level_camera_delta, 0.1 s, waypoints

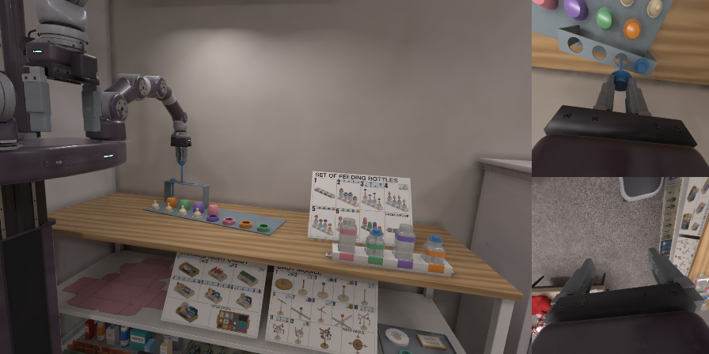R -341 15 507, 0 100 0, 17 0 98, 94. L -442 200 1537, 2 100 8, -96 0 27, 23. Base. Camera 455, 1 17 98, 100 -5 0

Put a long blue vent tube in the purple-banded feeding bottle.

R500500501500500500500 L519457482498498500498 B499500500
